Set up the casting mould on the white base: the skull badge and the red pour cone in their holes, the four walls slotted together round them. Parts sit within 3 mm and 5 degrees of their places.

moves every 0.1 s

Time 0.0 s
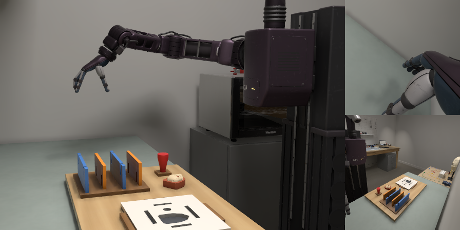C508 R429525590500600500402500479081t513490603i518589604m503590605r489590602l476588586e499489645

R501499499
B500504500
B499513500
B497527500
B495540500
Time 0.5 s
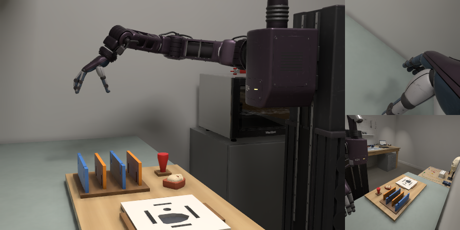C508 R431526586500600499402500479081t513490603i518589604m503590605r489590602l476588586e500489639

B494551500
B494558500
R501500500 B494562500
B493563500
B493562500
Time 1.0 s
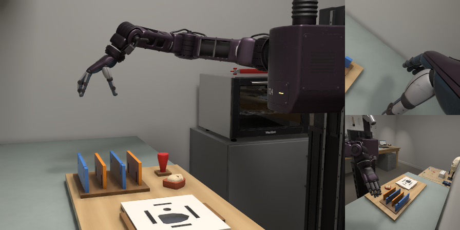C508 R442525553500600500402500479081t513490603i518589604m503590605r489590602l476588586e510489610

B494557500
B495548500
B496536500
B497524500
B499511500
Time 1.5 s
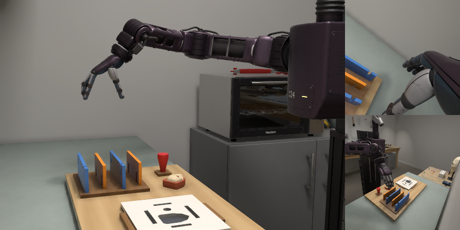C508 R448525534500600500402500479081t513490603i518589604m503590605r489590602l476588586e518489589

hold
hold
hold
hold
hold
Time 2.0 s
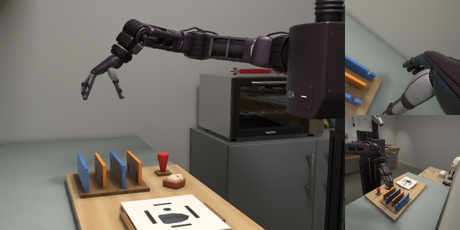C508 R448525534500600500402500479081t513490603i518589604m503590605r489590602l476588586e518489588

hold
hold
hold
Rr500499500
Ri501500500r500485501l500495502
Ri502500500m501500500r501459492l503472506
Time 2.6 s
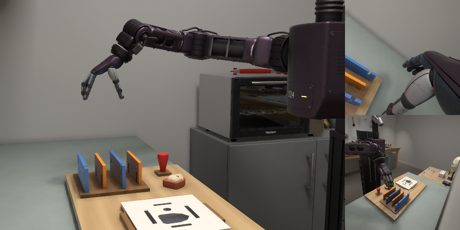C508 R448525534500600500402500479081t513490603i518589604m503590605r489589602l476588586e518489588

Rm502500500r502447467l506450491
Rr502462457l506452467
Rr501484466l502473462
Rl501494475
Rr500499494l501501490
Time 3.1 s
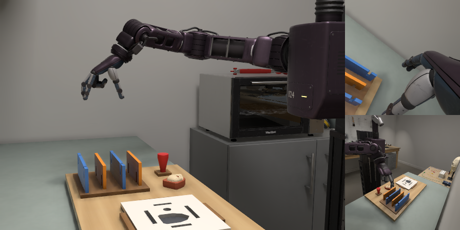C508 R448525534500600500402500479081t513489603i520589604m505590605r491534560l482532555e518489588

Rr500500495l500500495
R502499498r500501497l500501497
R503500496498500499500r500500498l500500499
R505501492496500497500
R508502489493499495500
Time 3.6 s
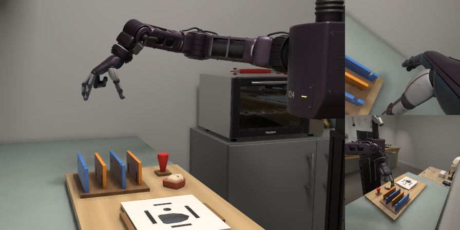C508 R449525533501600498402501479081t513489603i520589604m505590605r491534556l482533550e518489588

R510503485490499494500e501498501
R513503481487499492500e501498501
R515502478485500490500e501499501
R518500474482501488500e501499501
R519498472480501487500e501499501
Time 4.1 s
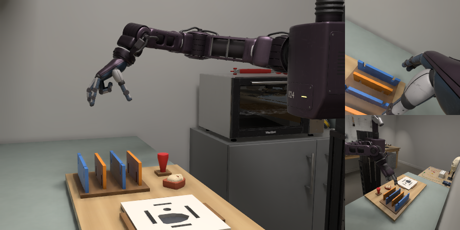C508 R456527522516595475403510477081t513489603i520589604m505590605r491533555l482533550e518488588

R521495470478502485500e501499501
R521491469476504482500e501500501
R521486468474506480500e501500501
R519482468472507478500e501500501
R517478470470509476500e501502502
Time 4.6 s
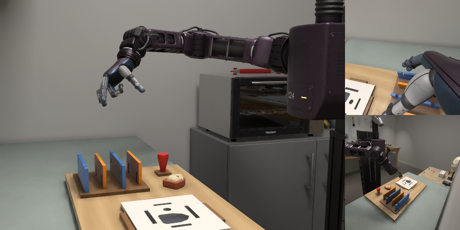C508 R466521506538568437408529476081t513489603i520589604m505590605r491533555l482533550e518488588

R512474472469512473500e501502502
R507471476469514471500e501499501
R500469481469516469500e501499501
R493468486470518467500e501499501
R485469492470521465500e501502502
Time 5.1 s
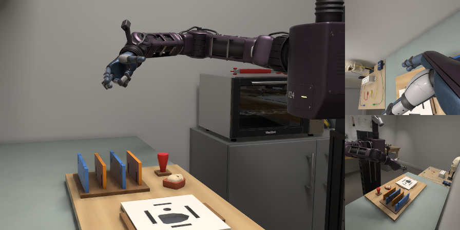C508 R467505494536505407424559473081t513489603i520589604m505590605r491533555l482533550e518487588

R478472496471523464500e501500501
R472476500472524463500e500500500
R467480502473525463500e498497497
R463486504475527463500e496495494
R463495506479528463500e496493493
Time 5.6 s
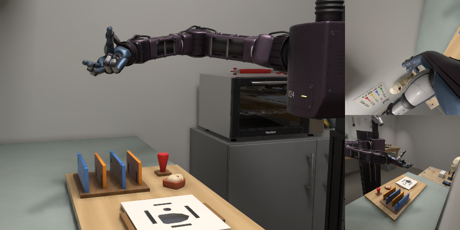C508 R451492495481453414456582464081t513489603i520589604m505590605r491533555l482533550e517486587

R466505509483528461500
R472516511486527459500
R479525511488526458500e496492492
R488534511491525458500e496493492
R499541510495523457500e496492491
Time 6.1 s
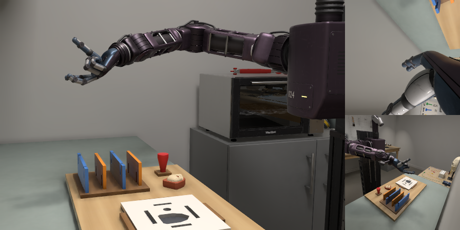C508 R435502502419471449499588453081t513489603i520589604m505590605r491533555l482533550e515482583

R510543509497522456500e497491492
R521543507499520456500e497490491
R531541506501517457500e497489491
R539537504502515458500e497490491
R545531502503513459500e497491491
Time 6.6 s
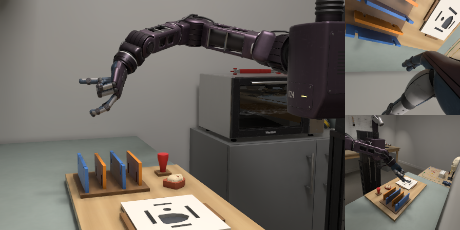C508 R444523507408531476539574445081t513489603i520589604m505590605r491533555l482533550e513477579

R549525500504511460500e498492492
R551518500504508462500e498492492
R551511499504506464500e499493493
R550505498504505467500e499494494
R548500498504504469500e499494494
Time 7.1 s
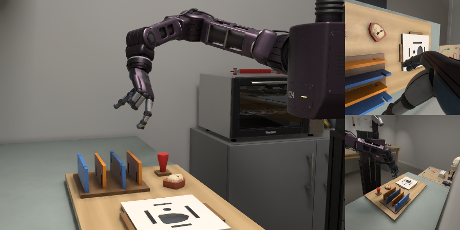C508 R472535507448585493570538439081t513489603i520589604m505590605r491533555l482533550e513473575

R544496498504502473500e499494494
R539493498503501475500e499495494
R534491498503501478500e499496495
R529491498502501481500e499497496
R524491498502500485500e499498497
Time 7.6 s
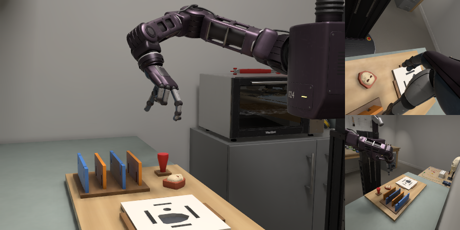C508 R491532507486599499578510439081t513489603i520589604m505590605r491533555l482533550e512471573

R519492498501500488500e499499498
R514494498501500491500e499500498
R509496499500500494500e500499499
hold
hold
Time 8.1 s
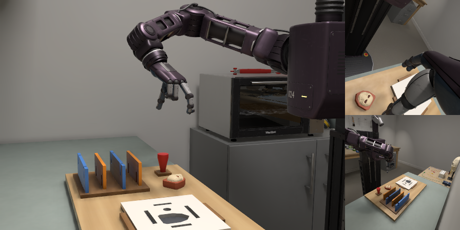C508 R498530507500600500579500439081t513489603i520589604m505590605r491533555l482533550e512470572

hold
hold
hold
R502499498
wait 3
R501507499t500508501i500492501m500492500
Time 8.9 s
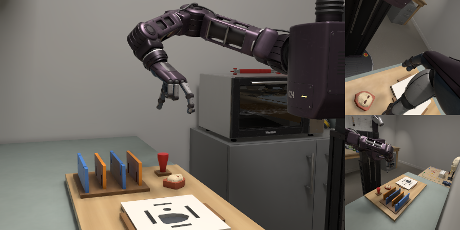C508 R498530506500600500579500439081t513489603i520589604m505590605r491533555l482533550e512470572

R501516499t500512501m500488500
R501531499501499500500t500508501i500493501m500489500e492522499
R500544499t500505500i500495500m500495500
R500553498500499500500t500505500m500498500l500500499
R500556498t500517500i500492500m500494499r500501498l501500498e491539497
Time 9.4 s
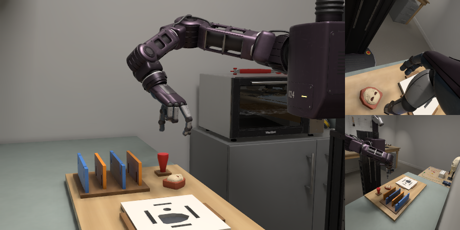C508 R498546506500600500580500440064t513501605i520578605m505578605r491533555l482533550e508480571

R501555498500499500500t500506500i500498500m500497500r500501500l501500500e492536494
R501550498500499501500t500496500i500501500m500501500
R502538498500499501500r500500501l500500501
R501525499
R501512499
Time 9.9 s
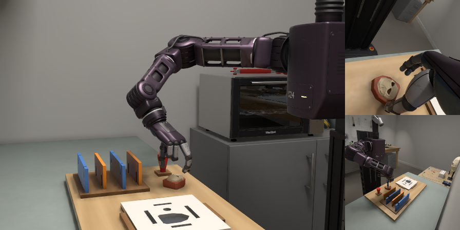C508 R498568505500600500581500441062t513503605i520577606m505577605r492534555l482533550e505495568

hold
hold
hold
hold
R501502500
R501506500
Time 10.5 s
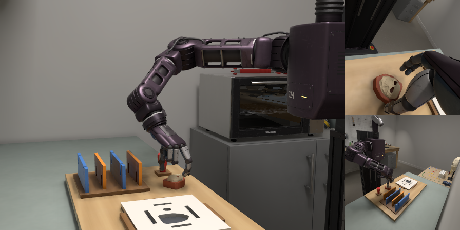C508 R498570505500600500581500441063t513501605i520577605m505577605r492534555l482533550e505495568

R501511500
R500514499
R500512499500499500500
R501509499
hold
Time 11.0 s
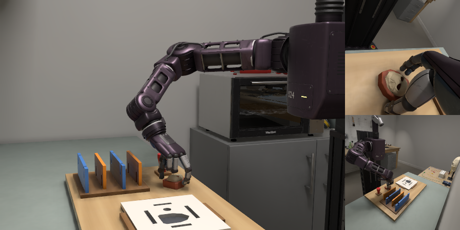C508 R498576505500600500581500442063t513501605i520577605m505577605r492534555l482533550e505499566

hold
R501500500
Rt500511500i500489500m500488500
hold
Rt500510500i500489500m500488500
Rt500508500i500496500m500495500
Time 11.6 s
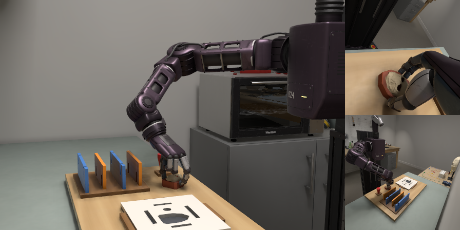C508 R498576506500600500581500442046t513509605i520568606m505568605r492534555l482533550e505500566

Rt500503500i500499500m500499500
Rt501511498i500495499m500495498r500500498l500500498
Rt501519497i499491499m500491498l501500498
Rt501520496i499490498m500490497r500500497
R501498499t501522496i499488498m500488497l501500498
R501495499r500500498e500493500
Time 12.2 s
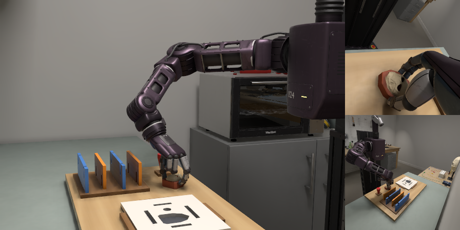C508 R498576506500600500581500442043t513511604i520566605m505566605r492534553l483533548e505500566

R501489499r500500498l500500498
R501482499r500500498l500500498
R501477499
R501476500r500500498l500501498
R501479499
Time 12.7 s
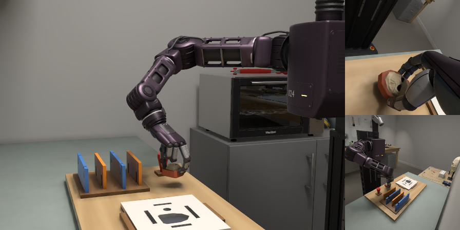C508 R498567506500600500581500442043t513511605i520566605m506566605r492534550l482533545e506494568

R501485499
R501491499r500501498l500501499
hold
hold
hold
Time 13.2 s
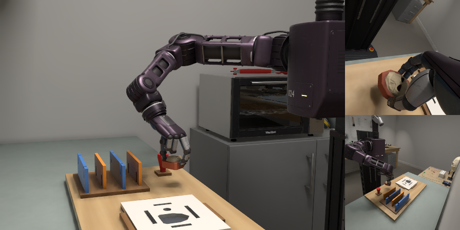C508 R498563506500600500581500442043t513511605i520566605m506566605r492534548l482534544e506492569

R501496496500501500500
R501493490500503500500e499494496
R500491478500506500500e496492487
R500492467500509500500t502522496r500501499l500501499
R500494455500512500500
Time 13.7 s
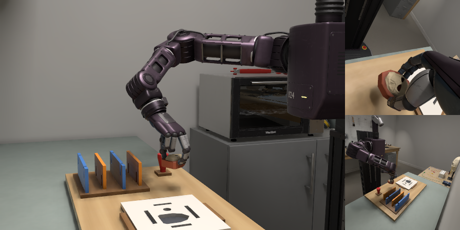C508 R497560496500600500575500434043t513511605i520566605m506566605r492535547l482535543e504490564

R500496447500515500500e491499466
R500499442500516500500e492496460
R500501440500516500500
R500503440500517500500e495508457
R500505440500517500500e498509457
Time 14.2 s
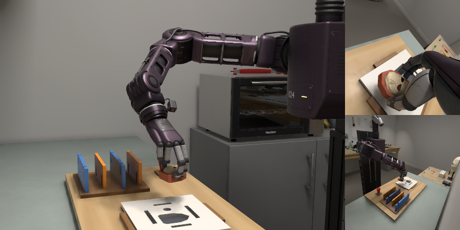C508 R497561467502600501555500416043t513511605i520566605m506566605r492535547l482535543e501490544

R500507441499516500500e500512455
R500509443499516501500e502514456
R501514452500514501500e504514462
R501517464500510501500e506512469
R501518479499506501500
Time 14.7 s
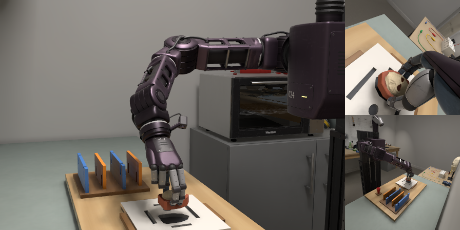C508 R496567444502600501535500406043t513510605i520566605m506566605r492535547l482535543e502497524

R500514492
hold
R501502500
R501500500
hold
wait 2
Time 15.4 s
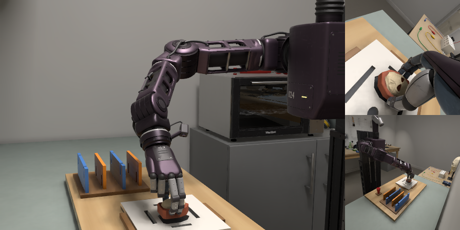C508 R496570443501600500534500406043t513510605i520566605m506566605r492535547l482535543e502499522

R502502500
R502504500501499501500
R502506500
R502507500
R502507500
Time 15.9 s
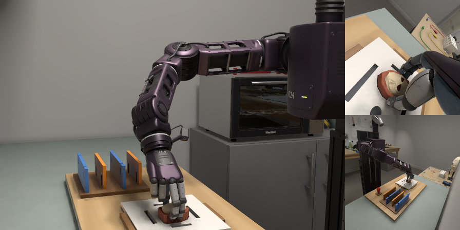C508 R496573443500600501534501406043t513510605i520566605m506566605r492535547l482535543e502501522

R501506500
hold
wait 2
R501500500t501517497i500492499m499491498r500501500
R501501500t500506500i500497500m500497500r500501500
Rt500499500i500501500m500501500r500499500
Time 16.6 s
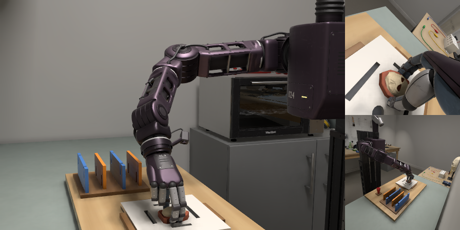C508 R496575443500600501534500406045t513509605i520567605m506566605r492536547l482535543e503502521

Rt500497500i500503500m500503500r500499500
Rt500495500i500505500m500505500
Rt500495500i500506500m500507500r500499503l500499503
R501500499t500498500
R502499499i500502500m500505500r500499506l501498505
R502493499m499503500l500499502
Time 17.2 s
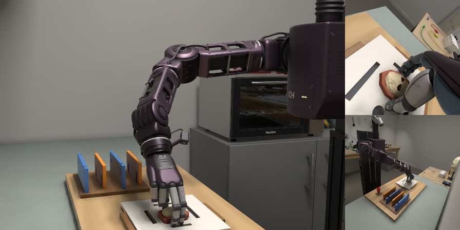C508 R496575443500600501534500406056t513505605i520573605m506573605r492534550l482534545e503502521

R501485502t500505500i500496500m500497500r500500505l501499504
R500476513500501500500t500506500i500497500m500497500e495477515
R499472526500502500500t500504500i500497500m500496500e494472527
R497476542500503500500t500506500i500497500m500497500e494474542
R496482552500503500500t500513498i499492499m500493499r500500498l500500498e496479550
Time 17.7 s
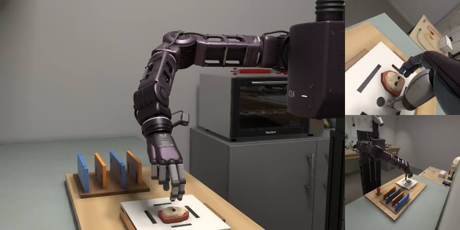C508 R496565450500600501533501406048t513510605i520570605m505571605r492534555l483533550e501492532

R496489557500503500500t500499500i500499500m500499500r499500500l500500501e500483554
R496491558500504500500i500502500l500500501e504486556
R496493558500504499500m500502501r500500501e508490557
R496493558500504499500e511495555
R496494558500503499500e515498555
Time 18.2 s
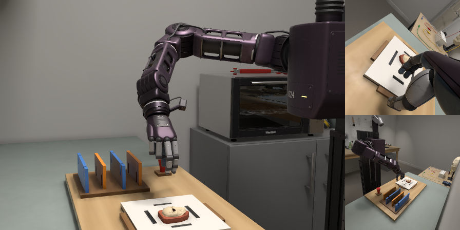C508 R494560478500600499527499404046t513510605i520569605m505569605r492534555l482533550e503486559

R496495559501503500500e519499554
R496496558501504500500e522502551
R496497558501504500500e526503550
R496498557500504500500e529509548
R496499557500503500500e532513546
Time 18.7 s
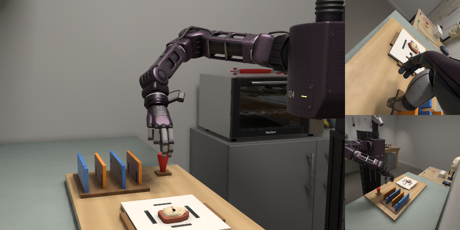C508 R491558511500600499520499402047t513510605i520569605m505569606r492534555l482533550e515487585

R496502556501503499500
R496505551501503500500
R498509536501503500500
R499510521
R499507508
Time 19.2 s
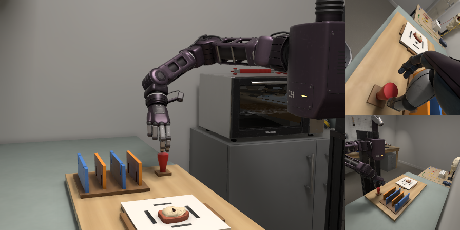C508 R490561532500600499515499401047t513510605i520569605m505569606r492534555l482533550e527493598

hold
R500500499
hold
hold
R501502499
R500504499
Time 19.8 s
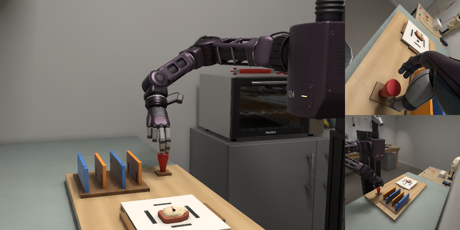C508 R490562533500600500515500401047t513510605i520569605m505569606r492534555l482533550e527493598

R500508499
R500511499
R501511500
R501507500
R501503499
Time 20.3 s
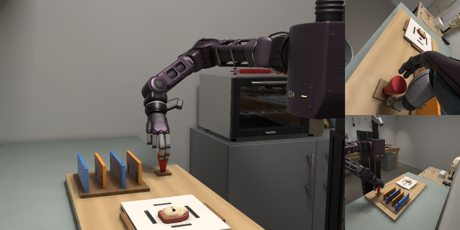C508 R490567533500600500515500401047t513510605i520569605m505569606r492534555l482533550e526495598

hold
hold
Rt500507500i500494500m500494500
Rt500513500i500488500m500488500
Rt500513500i500488500m500487500
Rt500502500i500497500m500497500
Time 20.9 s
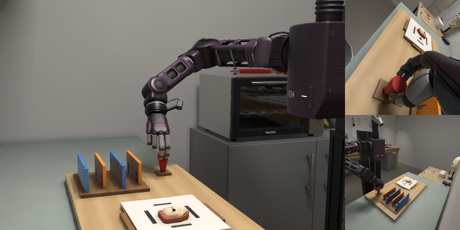C508 R490567533500600500515500401028t513519605i520560605m505559606r492534555l482533550e526495597

Rt500506499i500498500m500498499r500500499l500500499
Rt501513496i499495498m500495497r500500497l500500498
Rt501518495i499492498m500492497
R501497499i499492498l501500498
R501493499t501517495i499490498m499491497r500500498l501500498
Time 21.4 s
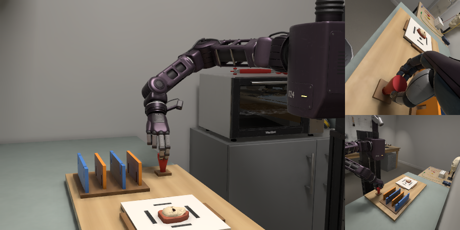C508 R490566533500600500515500401025t513521604i520559605m506559605r492534553l482533548e526495597

R501485500r500500498
R501480500r500500498l500500498e504491503
R501476499r500500498l500500498e504490503
R501477499e504491503
R501482499r500500498l500500498e503495502
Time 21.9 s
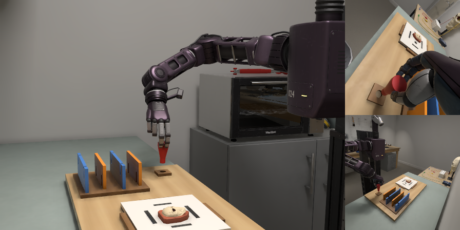C508 R490557533500600500515500401024t513521604i521559605m504558605r492534550l482533545e528491599

R501489499e502495501
R500495499e502497501
R500497499r499501499l500501499e500501500
Re501500501
hold
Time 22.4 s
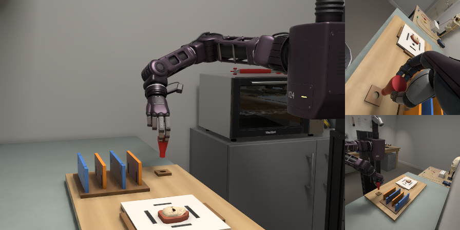C508 R490554533500600500515500401024t513521604i521559605m504558605r492534548l482534543e529490599

hold
R501500499r500501499l500501499
R501498497500501500500
R501495493500502500500
R502492484500504500500
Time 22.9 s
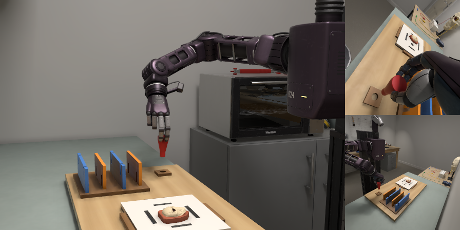C508 R490553531500600500513500401024t513521604i521559605m504558605r491535547l482535543e528489599

R502492472500507500500
R503493458500510499500
R504495447499513499500
R504498442499515499500
R505500440499516500500e472488461
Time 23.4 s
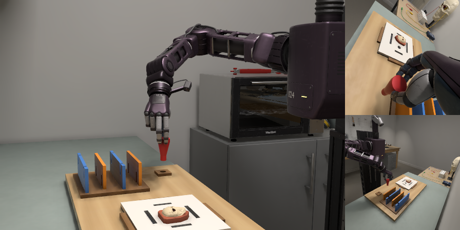C508 R491551512501600499496499400024t513521604i521559605m504558605r491535547l482535543e519484589

R505501438499516500500e472488456
R505502438499516500500e473488449
R505503438499516499500
R505504438499516499500
R504506439499516500500
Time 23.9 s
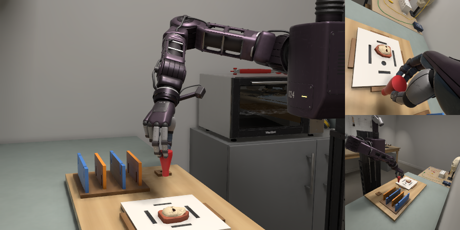C508 R493552478503600498467499406024t513521604i521559605m504558605r491535547l482535543e506480564

R504507440499516500500
R503511444498515500500i498490497m501493498r500501500
R503515454499512500500
R502516469499508501500
R502515484
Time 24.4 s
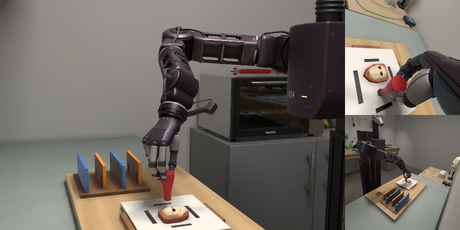C508 R494558457503600497449499414025t513521604i520559605m505558605r492536547l482535542e500490542

R501511495e500508493
R501506500500501500500
hold
hold
hold
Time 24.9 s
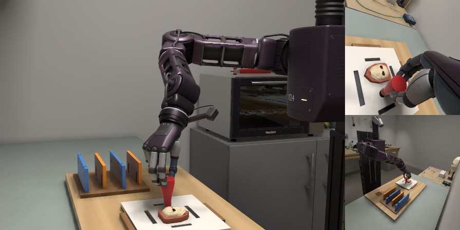C508 R494561456503600496448498415025t513521604i520559605m505558605r492536547l482535542e500492540

R501502500500500502500
R501504500500499503500
R501506500
R501507500501500501500
R501507499
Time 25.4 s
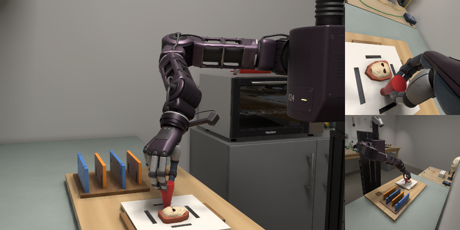C508 R494564456500600497448498414025t513521604i520559605m505558605r492536547l482535542e500494540

R501506499
hold
hold
hold
R501500499t501508498i499495499m500496499
R501501499t500499500i500499500m500499500
